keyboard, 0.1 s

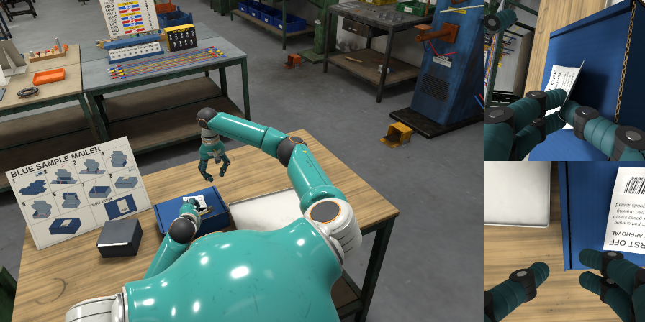R -150 751 941, -1 100 0, -92 -1 -39, 26, tips 0 -22 145, 12 21 146, -12 21 147. L -218 803 823, -2 49 87, 32 83 -46, 0, tips 0 5 145, 12 -5 146, -12 -5 146. Base. Camera 1739, -4 59 80, 100 7 0

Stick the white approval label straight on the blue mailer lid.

L> a2 s1 q1
